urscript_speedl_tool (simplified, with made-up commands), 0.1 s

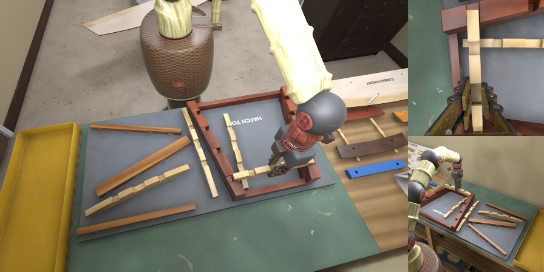R 220 579 228, 0 100 0, -22 0 98, 17. Base. Camera 684, 1 86 51, 100 -1 0

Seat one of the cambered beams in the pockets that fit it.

speedl(in_tool([0.004, -0.001, 0.024, 0.00, 0.00, 0.00]), a=5)
rq_move(239)
set_base([0.000, 0.000, 0.00])
